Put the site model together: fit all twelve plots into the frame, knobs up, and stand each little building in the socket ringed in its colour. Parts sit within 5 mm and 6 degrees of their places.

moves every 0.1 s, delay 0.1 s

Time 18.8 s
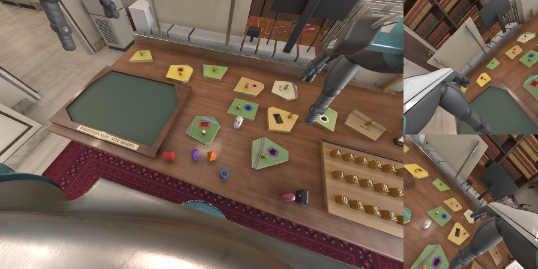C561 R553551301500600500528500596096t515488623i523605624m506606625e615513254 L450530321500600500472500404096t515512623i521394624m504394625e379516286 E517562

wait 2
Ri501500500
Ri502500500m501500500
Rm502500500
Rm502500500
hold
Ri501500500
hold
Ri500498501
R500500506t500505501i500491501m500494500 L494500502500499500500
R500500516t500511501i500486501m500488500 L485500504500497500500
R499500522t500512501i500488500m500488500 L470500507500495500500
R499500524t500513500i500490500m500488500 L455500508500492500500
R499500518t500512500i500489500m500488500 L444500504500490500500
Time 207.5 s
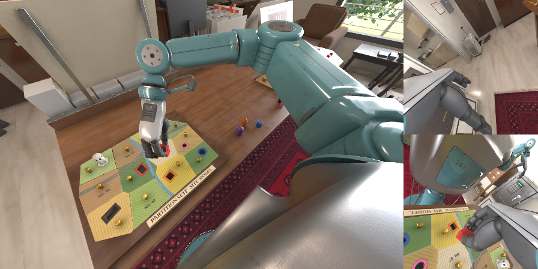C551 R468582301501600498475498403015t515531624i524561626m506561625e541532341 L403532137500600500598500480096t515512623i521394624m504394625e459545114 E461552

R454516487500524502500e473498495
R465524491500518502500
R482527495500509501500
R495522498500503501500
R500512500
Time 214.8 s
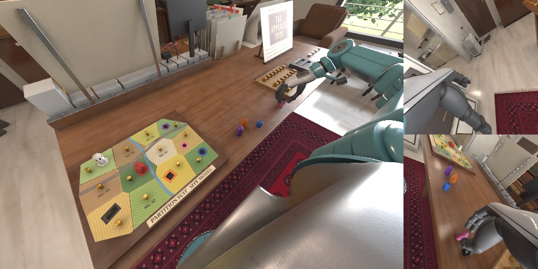C551 R594599379500600500401500515022t515529624i524565625m506565625e610541310 L403532137500600500598500480096t515512623i521394624m504394625e459545114 E461552

R500503501500499500500
R500500500m500501500
hold
R500500500t500502500i500497500m500498500
Rt500504500i500495500m500495500
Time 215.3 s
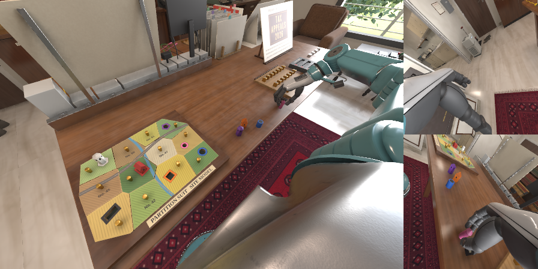C551 R594601379500600500401500513023t515528624i524566625m506566625e609541311 L403532137500600500598500480096t515512623i521394624m504394625e459545114 E461552

Rt500504500i500495500
Rt500504500i500495500m500495500
Rt500503500i500495500m500495500
Rt500503500i500495500m500495500
Rt500499500i500498500m500495500
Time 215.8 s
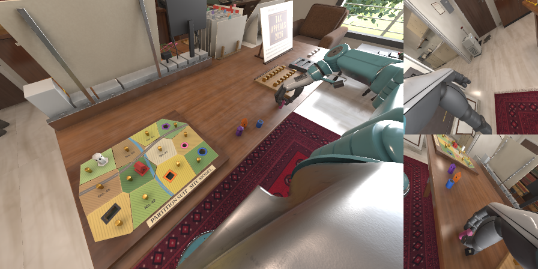C551 R594601380500600500401500513012t515533624i524559626m506559625e609541312 L403532137500600500598500480096t515512623i521394624m504394625e459545114 E461552

Rt500502499i500498499m500499499
Rt501509497i499496498m500498498
Rt501515496i499494498m500496498
R500499500m499495498
R500491500i499493498
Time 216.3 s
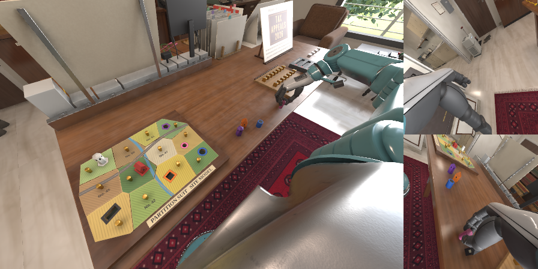C551 R594601380500600500401500513008t515534624i524557625m507557625e609541312 L403532137500600500598500480096t515512623i521394624m504394625e459545114 E461552

R498480499i498492497m499494497
R492466496i498491496
R483458491t502512496
R467464482500499500500i498491497e512505483
R452477475t502513496e511508481
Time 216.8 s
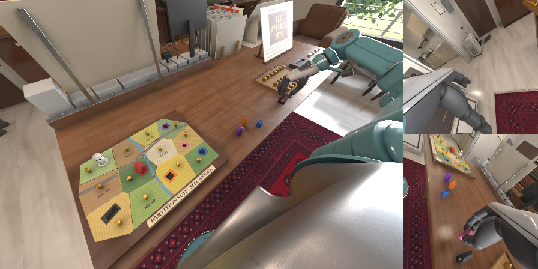C551 R590588378500600500401500513006t515536624i525557625m505556624e612541308 L403532137500600500598500480096t515512623i521394624m504394625e459545114 E461552

R444489471500499501500e509506483
R442496469499498501500e507504486
R442499469e504503492
R442500469499498502500e501501497
R441501469e500499501
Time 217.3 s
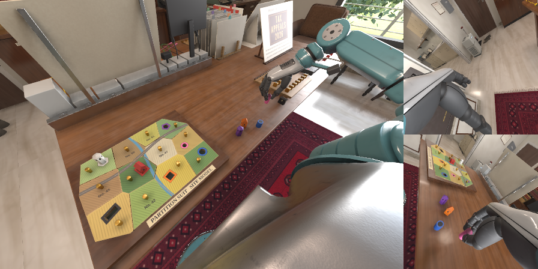C551 R562581362501600501401501511006t515536624i525558626m505556624e616544300 L403532137500600500598500480096t515512623i521394624m504394625e459545114 E461552

R441501469499498502500e496497508
R441501469e493495514
R441501469500498501500e490494520
R441501469500498501500
R442501469499498502500
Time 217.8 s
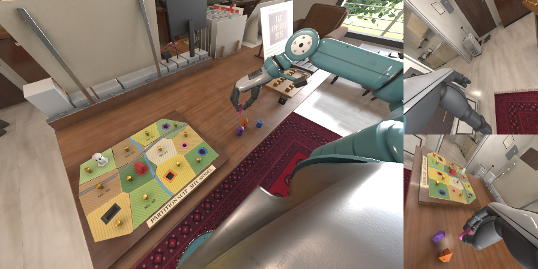C551 R531581346500600501400500508006t515536624i525558626m505556624e614541305 L403532136500600500598500480096t515512623i521394624m504394625e459545114 E461552

R442501469t503513495i497490496
R441501469499498501500
R441501468
R443503469500499501500e452487539
R449513473500499501500e451491534
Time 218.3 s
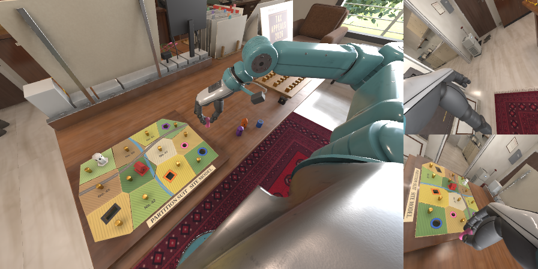C551 R500581329499600500400499505006t515536623i524558625m505556624e597536325 L403532136500600500598500480096t515512623i521394624m504394625e459545114 E461552

R459522478e455497526
R476527488e474504515
R492523496
R500515499
hold
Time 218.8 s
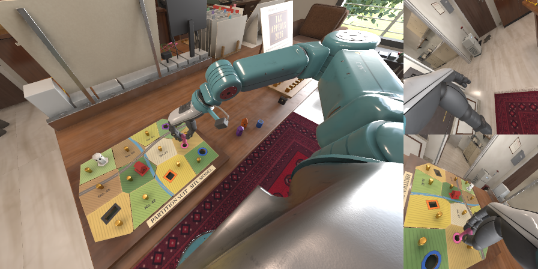C551 R483591319498600500400498504006t515536623i524558625m505556624e579535336 L403532137500600500598500480096t515512623i521394624m504394625e459545114 E461552

hold
hold
R500501501500500501500
R500503501499505502500
R500504501498510503500
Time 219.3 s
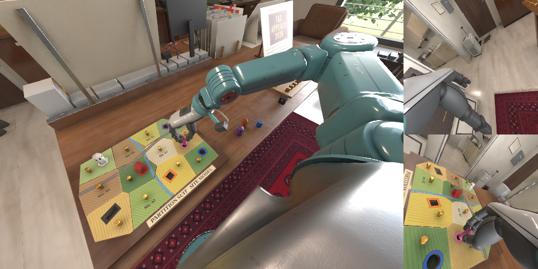C551 R483593319497600500400497505006t515536623i524558625m505556624e579535336 L403532136500600500598500480096t515512623i521394624m504394625e459545114 E461552

R500504500498508502500
R500504500
R500504500
R500503500
R500502500
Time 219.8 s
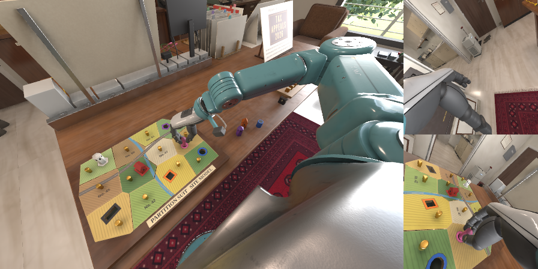C551 R483595319495600498401495514006t515536623i524558625m505556624e580537335 L403532136500600500598500480096t515512623i521394624m504394625e459545114 E461552

R500502500
R500504500
R500505500
R500505500
R500505500
